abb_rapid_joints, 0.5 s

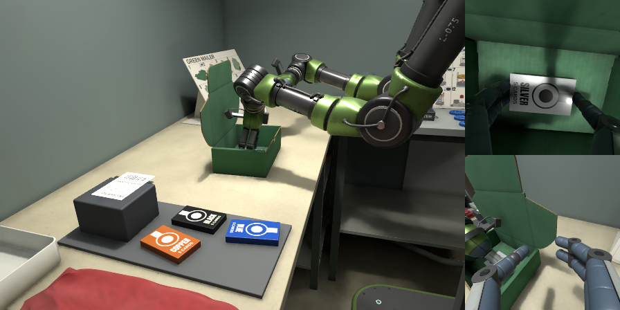R joints 21 8 97 77 -103 25, 607 -194 153, 75 56 -34, 60 -80 0, 40, tips 0 -29 146, 12 28 147, -12 28 147. L joints -21 17 86 34 -80 112, 574 -24 21, 14 1 -99, 5 -100 0, 93, tips 0 54 145, 12 -56 147, -12 -56 146. Torso joints 605. Base. Camera 294 880 393, 32 -87 -37, -94 -33 -4
T_ROB_R: MoveAbsJ [21.2,7.6,97.2,77.3,-103.1,24.9], vmax, fine, tool0;
T_ROB_R: g_MoveTo 40.4;
T_ROB_R: Set_thumb [0.0,-29.3,145.8];
T_ROB_R: Set_index [11.5,28.1,146.6];
T_ROB_R: Set_middle [-11.5,28.4,146.8];
T_ROB_L: MoveAbsJ [-20.9,17.4,86.0,33.7,-80.3,111.8], vmax, fine, tool0;
T_ROB_L: g_MoveTo 93.2;
T_ROB_L: Set_thumb [0.0,54.3,145.3];
T_ROB_L: Set_index [11.5,-56.1,146.9];
T_ROB_L: Set_middle [-11.5,-55.9,146.5];
Set_torso [604.9];
Set_base [0.0,0.0,0.0];

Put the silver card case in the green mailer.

T_ROB_R: MoveAbsJ [21.1,7.6,97.3,77.1,-103.1,24.9], vmax, fine, tool0;
T_ROB_R: g_MoveTo 40.0;
T_ROB_R: Set_thumb [0.0,-29.9,146.0];
T_ROB_R: Set_index [11.5,27.7,146.5];
T_ROB_R: Set_middle [-11.5,28.8,146.6];
T_ROB_L: MoveAbsJ [-20.9,17.4,86.1,33.7,-80.3,111.8], vmax, fine, tool0;
T_ROB_L: g_MoveTo 110.7;
T_ROB_L: Set_thumb [0.0,66.2,145.3];
T_ROB_L: Set_index [11.5,-65.2,147.2];
T_ROB_L: Set_middle [-11.5,-65.2,146.6];
